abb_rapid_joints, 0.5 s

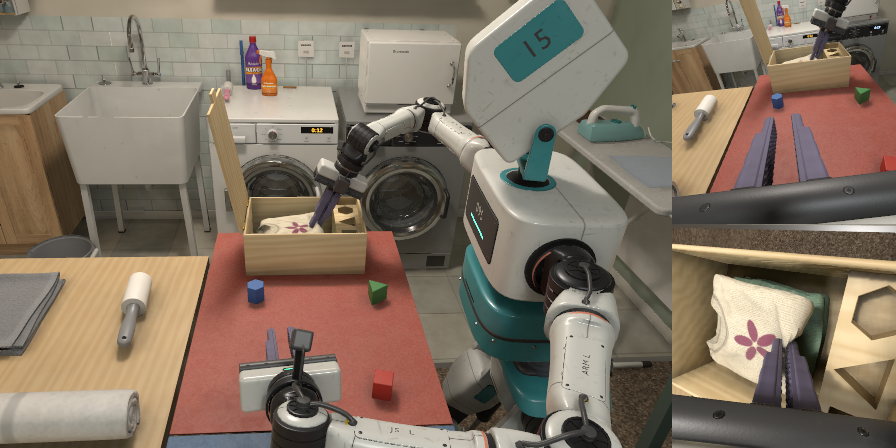R joints 107 70 -100 124 -102 76 -38, 474 -288 93, 43 3 -90, -90 -6 -43, 5. L joints 85 71 -82 78 -21 74 -82, 512 268 204, 17 -94 -31, -98 -17 0, 20. Torso joints 316. Base. Camera 446 893 773, -2 -87 -50, -100 0 3
T_ROB_R: MoveAbsJ [107.3,69.8,-100.2,124.1,-101.6,75.7,-37.9], vmax, fine, tool0;
T_ROB_R: g_MoveTo 5.3;
T_ROB_L: MoveAbsJ [84.8,71.1,-82.4,78.5,-21.4,74.4,-82.4], vmax, fine, tool0;
T_ROB_L: g_MoveTo 19.8;
Set_torso [316.4];
Set_base [0.0,0.0,0.0];

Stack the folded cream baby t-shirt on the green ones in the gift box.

T_ROB_R: MoveAbsJ [106.1,69.5,-100.8,123.9,-102.0,75.5,-37.7], vmax, fine, tool0;
T_ROB_R: g_MoveTo 3.8;
